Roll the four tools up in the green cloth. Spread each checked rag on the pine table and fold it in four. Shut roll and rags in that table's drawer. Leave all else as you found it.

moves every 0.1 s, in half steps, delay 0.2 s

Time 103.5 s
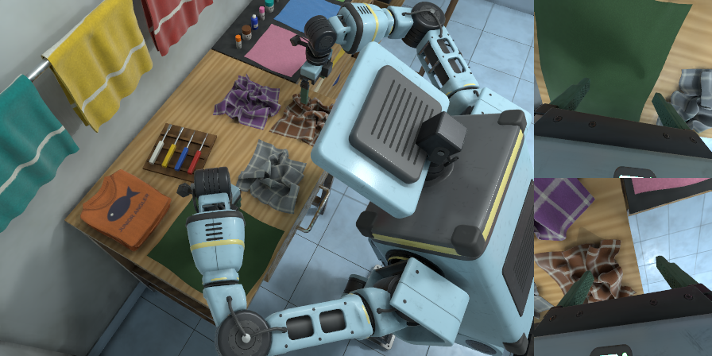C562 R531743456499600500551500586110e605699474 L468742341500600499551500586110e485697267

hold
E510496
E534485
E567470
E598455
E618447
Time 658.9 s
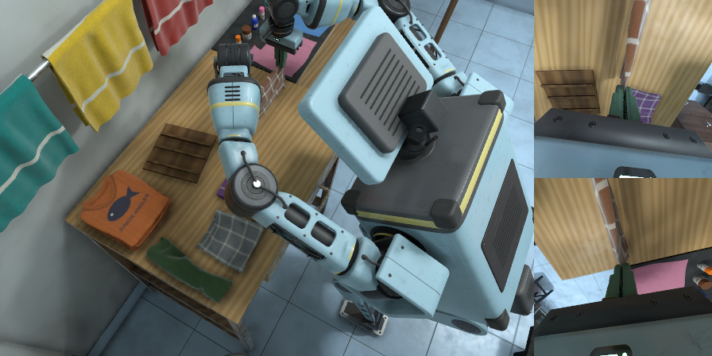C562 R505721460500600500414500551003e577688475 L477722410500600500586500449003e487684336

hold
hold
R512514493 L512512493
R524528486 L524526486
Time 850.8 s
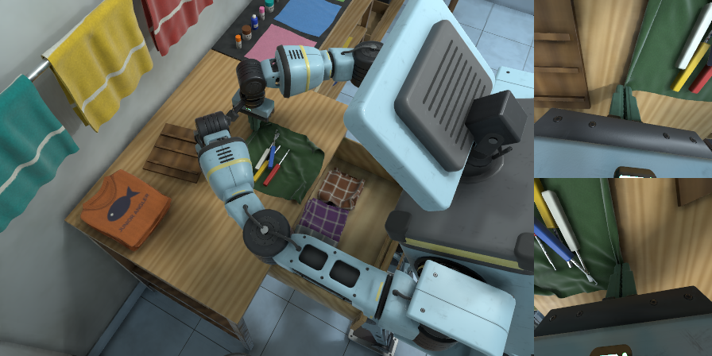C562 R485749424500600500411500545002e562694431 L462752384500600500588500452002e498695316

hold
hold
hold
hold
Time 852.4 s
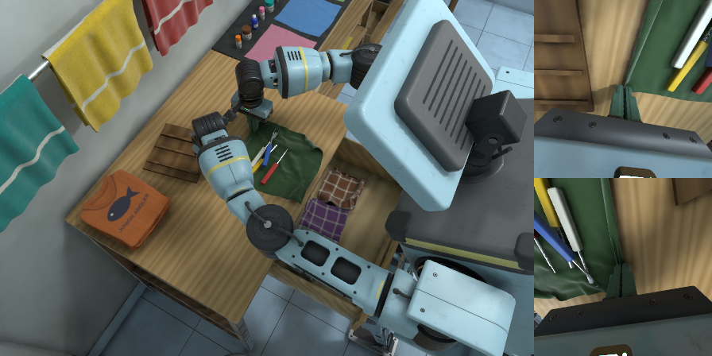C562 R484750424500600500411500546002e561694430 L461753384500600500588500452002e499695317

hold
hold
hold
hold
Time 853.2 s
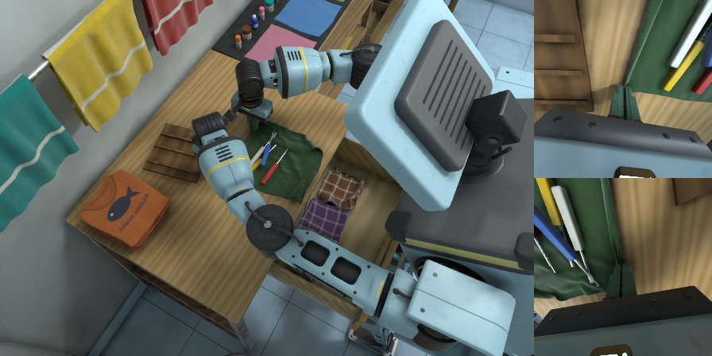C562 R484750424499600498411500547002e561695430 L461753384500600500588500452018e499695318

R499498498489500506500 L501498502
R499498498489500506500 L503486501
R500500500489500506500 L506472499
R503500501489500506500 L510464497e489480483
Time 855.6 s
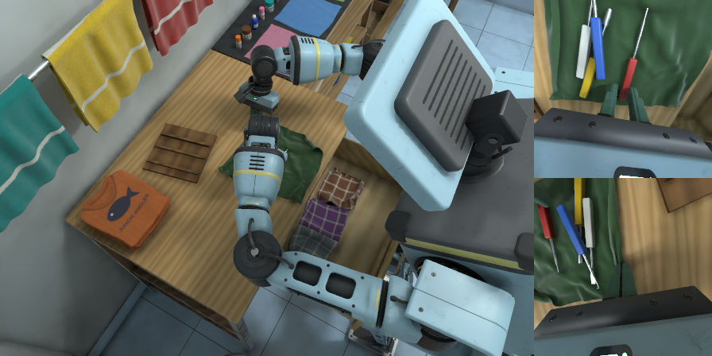C562 R484750424484594470411500546002e570700440 L494750381500600500584500446020e493697304

hold
hold
hold
hold
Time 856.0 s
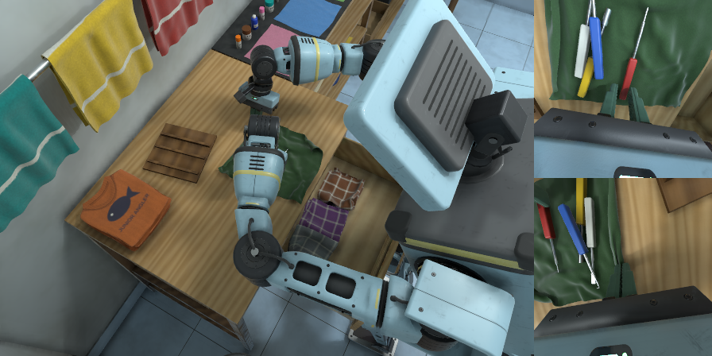C562 R484750424484594470411500546002e570700440 L494750381500600500584500446020e493697304

hold
hold
hold
hold
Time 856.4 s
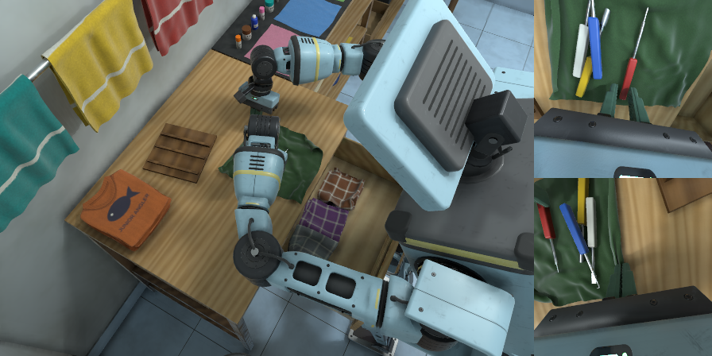C562 R484750424484594470411500546002e570700440 L494750381500600500584500446020e493697304

hold
hold
hold
hold
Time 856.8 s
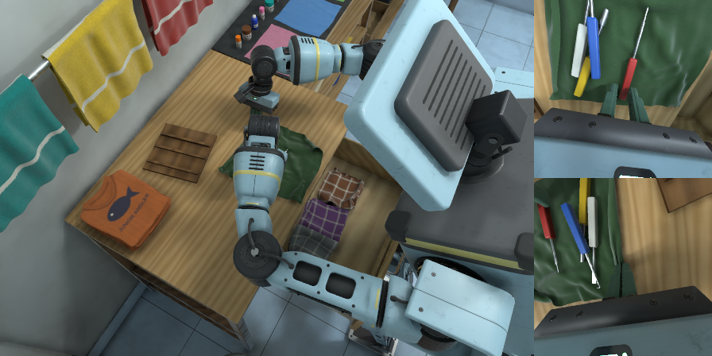C562 R484750424484594470411500546002e570700440 L494750381500600500584500446020e493697304

L503508501
L503516501
L504518500
L503516501
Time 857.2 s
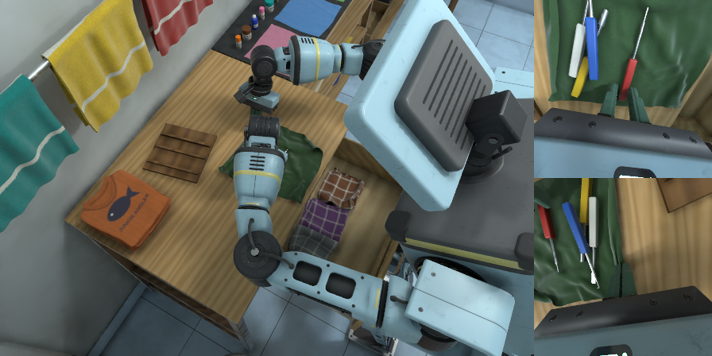C562 R484750424484594470411500546002e570700440 L494751381500600500584500446020e493698304

L503510501
hold
L500500500
L500500500500500500496
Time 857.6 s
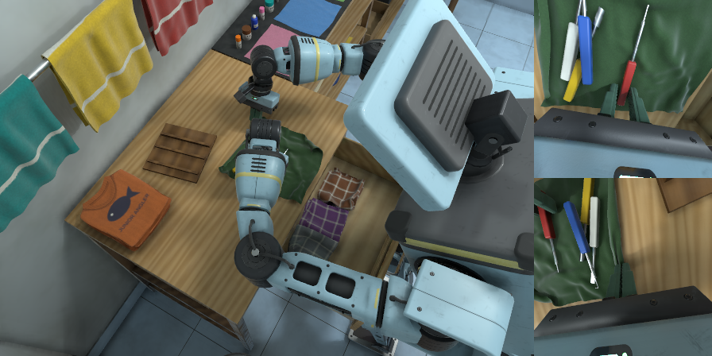C562 R484750424484594470411500546002e570700440 L495754381500600500584500446020e493699304

hold
hold
hold
L500500500500500500496
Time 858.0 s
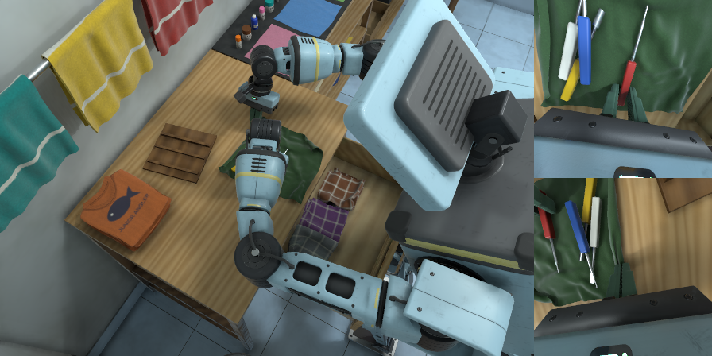C562 R484750424484594470411500546002e570700440 L495754381500600500584500446016e493699304

hold
L500500500500500500497
hold
L500500500500500500497
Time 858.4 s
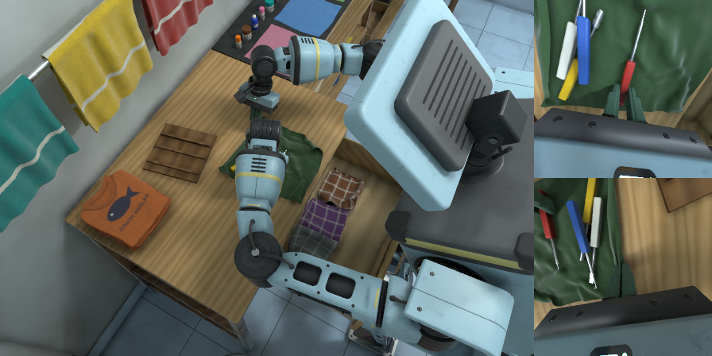C562 R484750424484594470411500546002e570700440 L495754381500600500584500446012e493699304

hold
L500500500500500500497
hold
hold
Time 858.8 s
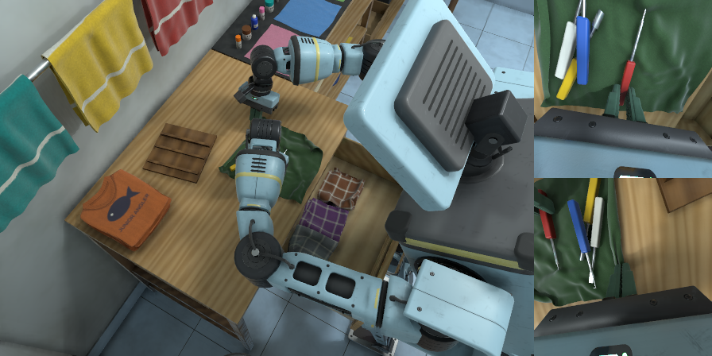C562 R484750424484594470411500546002e570700440 L495754381500600500584500446012e493699304

hold
L497494499
L497488499
L499484498
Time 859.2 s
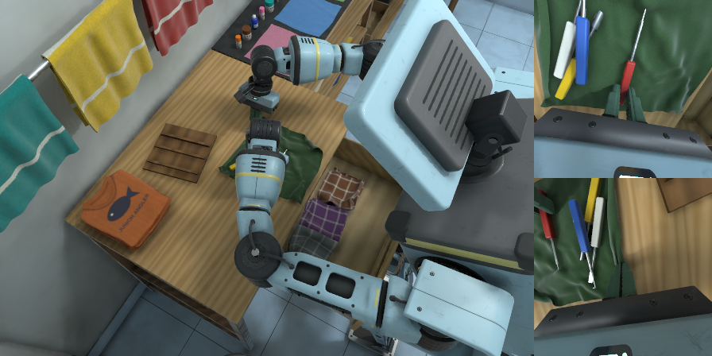C562 R484750424484594470411500546002e570700440 L494753381500600500584500446012e493699304

L499486498
L501492506500494500500
L506498515500488500500
L509502520500486500500
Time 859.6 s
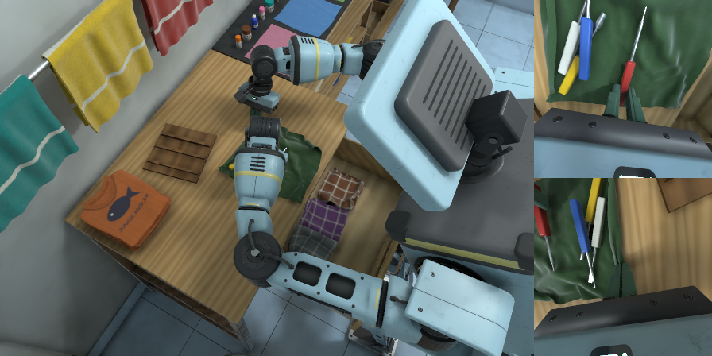C562 R484750424484594470411500546002e570700440 L494750382500600500586500449012e493698304

L506502519500486500500
L505506513500490500500
L502510508
L502514504
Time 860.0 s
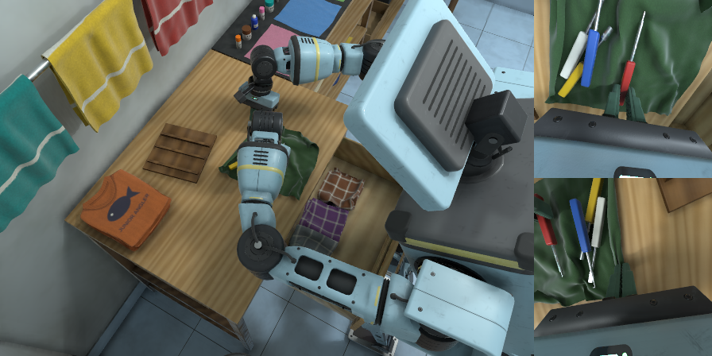C562 R484750424484594470411500546002e570700440 L496751385500600500590500456012e495698308

L501512502
hold
L500502500
hold
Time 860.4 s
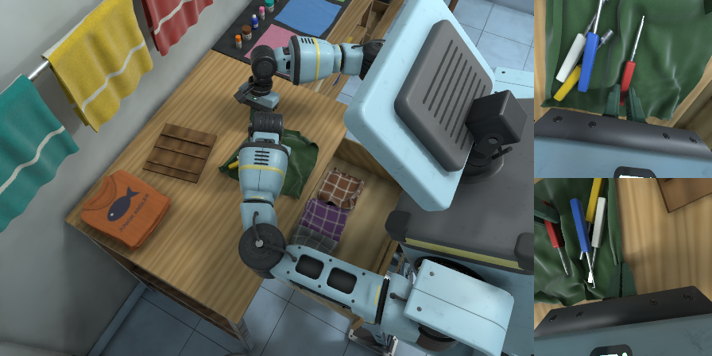C562 R484750424484594470411500546002e570700440 L496753386500600500590500456012e495699309

hold
hold
hold
hold
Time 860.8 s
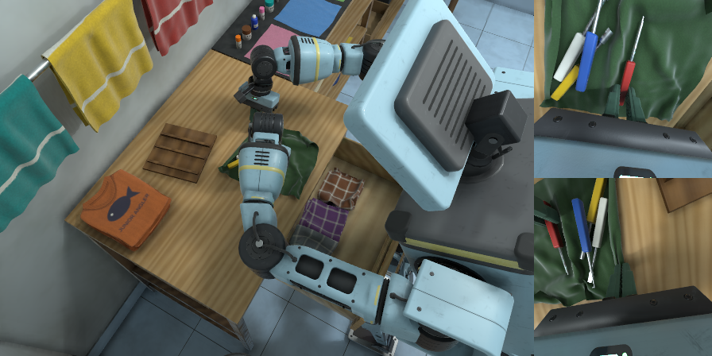C562 R484750424484594470411500546002e570700440 L496753386500600500590500456012e495700309

hold
hold
hold
hold
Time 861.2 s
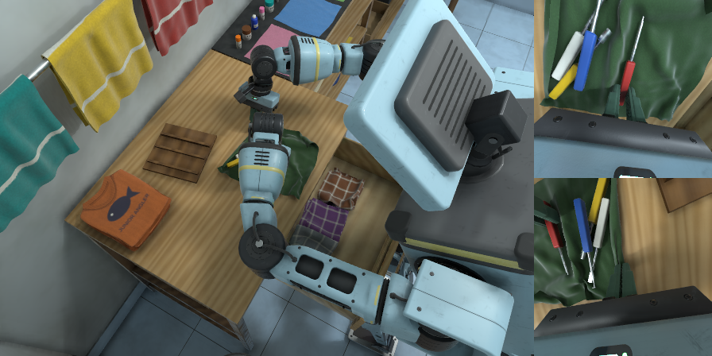C562 R484750424484594470411500546002e570700440 L496753386500600500590500456012e495700309

hold
hold
hold
hold
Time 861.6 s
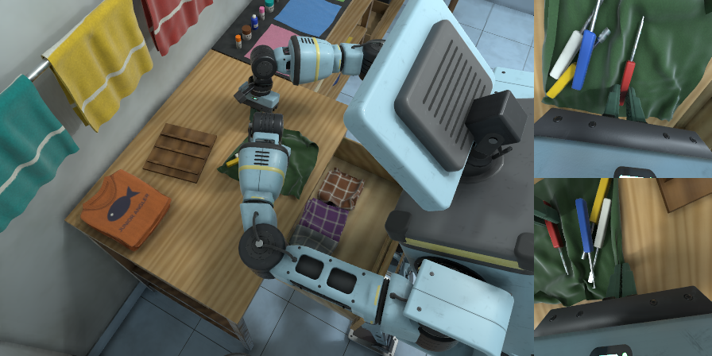C562 R484750424484594470411500546002e570700440 L496753386500600500590500456012e495700309

hold
hold
hold
hold
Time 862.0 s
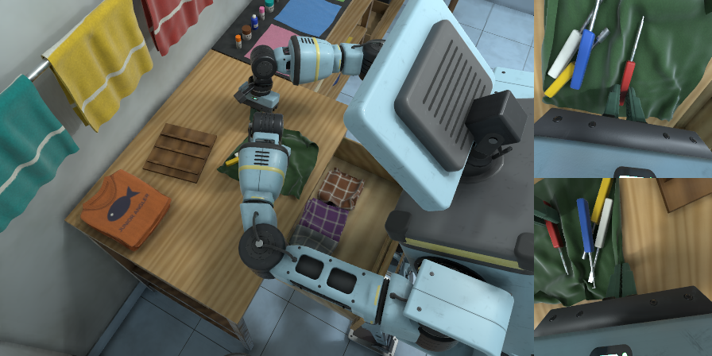C562 R484750424484594470411500546002e570700440 L496753386500600500590500456012e495699309

hold
hold
hold
hold
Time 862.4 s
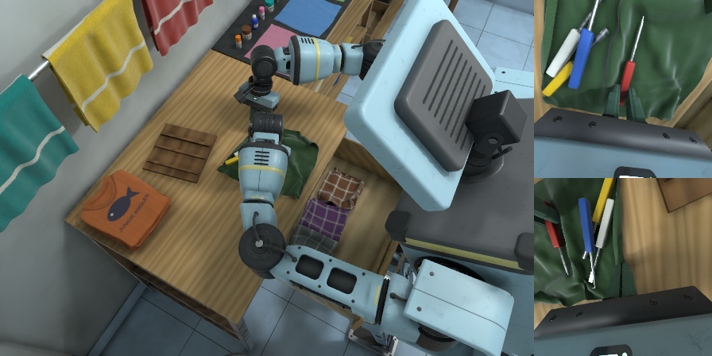C562 R484750424484594470411500546002e570700440 L496753386500600500590500456012e495699309

hold
hold
hold
hold
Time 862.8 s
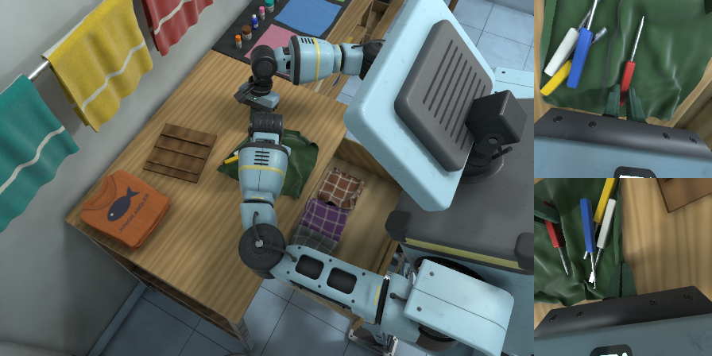C562 R484750424484594470411500546002e570700440 L496753386500600500590500456012e495700309

hold
L500500500500502500500
L498500496500504500500
L497500490500508500500
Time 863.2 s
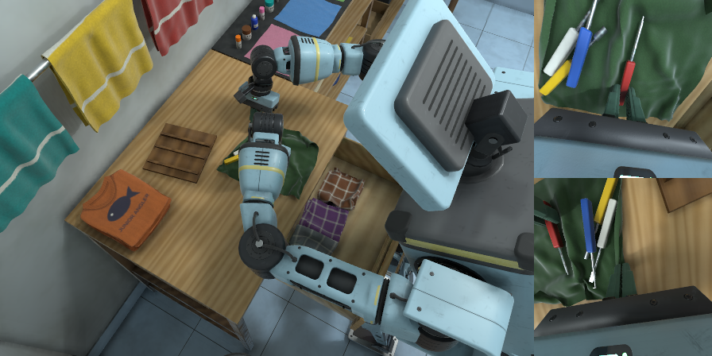C562 R484750424484594470411500546002e570700440 L496753386500600500590500456012e495700309

L496500484500510500500e491492484
L494500481500510500500
L490498478500510500500
L492500477500510500500
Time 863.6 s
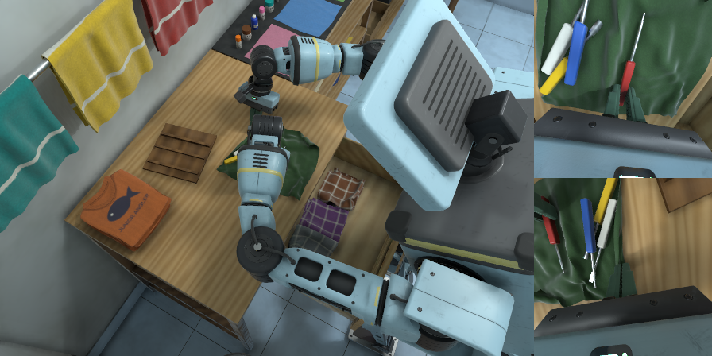C562 R484750424484594470411500546002e570700440 L495753383500600500587500450012e494698306

L490500478500508500500
L488498479
L489498481499504498500
L492498486
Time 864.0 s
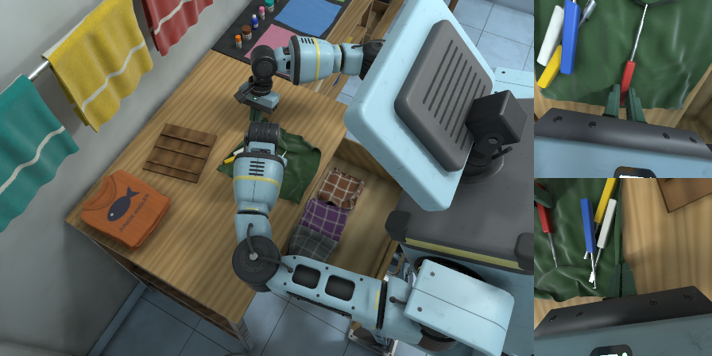C562 R484750424484594470411500546002e570700440 L493753378500600500584500445012e492699301

L495494491504502498500
L498486496507500496500
L500484500507498496500
L500486500507498496500
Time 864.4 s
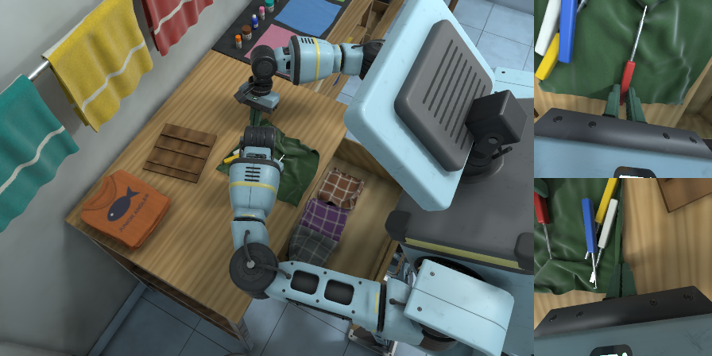C562 R484750424484594470411500546002e570700440 L492752376502600503583500444012e491699297

L500490500
hold
hold
hold
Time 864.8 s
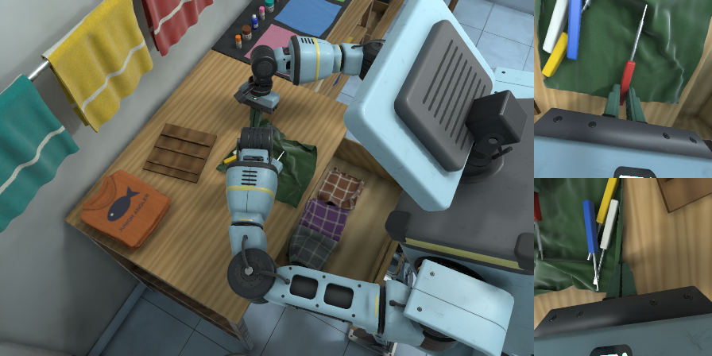C562 R484750424484594470411500546002e570700440 L492750376503600506583501445012e490698296

hold
hold
hold
hold
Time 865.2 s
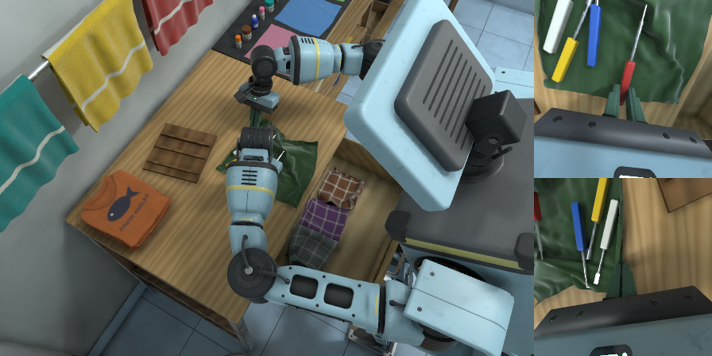C562 R484750424484594470411500546002e570700440 L491750376503600506583501445012e490698296

hold
hold
hold
hold
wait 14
